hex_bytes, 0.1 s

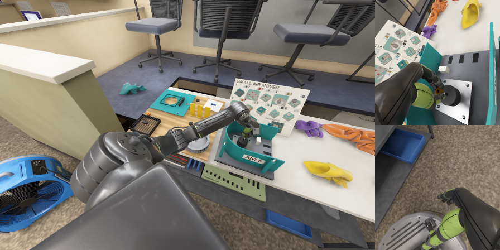R 258 923 -203, -32 69 64, 83 53 -15, 96, tips 15 -12 123, 21 106 124, 4 106 125, -13 107 122, -28 104 102. L 319 542 434, 0 100 4, -95 1 -32, 9, tips 15 -35 125, 24 -56 125, 6 -62 126, -10 -42 56, -22 -42 51. Base. Head 50 47. Camera 1424, 0 73 69, 100 0 0

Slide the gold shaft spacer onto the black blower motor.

8008008008008008000008008008008008008008008008008008008008008008007FE7FA81C800800800FFF800800800800800800800800800800800800800800800800800800800800
